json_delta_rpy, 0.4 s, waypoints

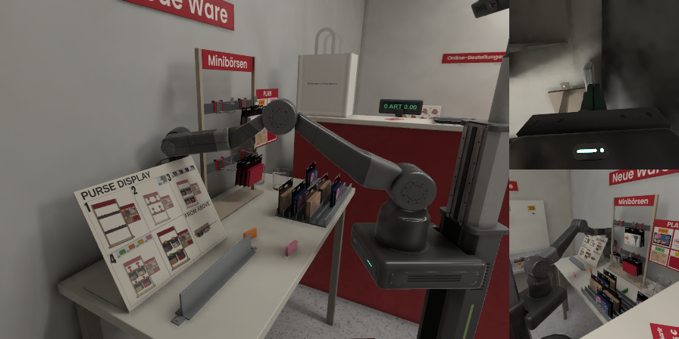R 804 -222 114, 13 -14 -98, 88 -44 18, 1. Base. Camera 534 813 524, -2 -96 -29, -100 2 1

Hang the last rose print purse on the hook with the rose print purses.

{"arm": {"position": {"x": -10.0, "y": -15.8, "z": 0.7}, "rotation": {"roll": -1.1, "pitch": 0.8, "yaw": -0.1}, "grip": 0.00}}
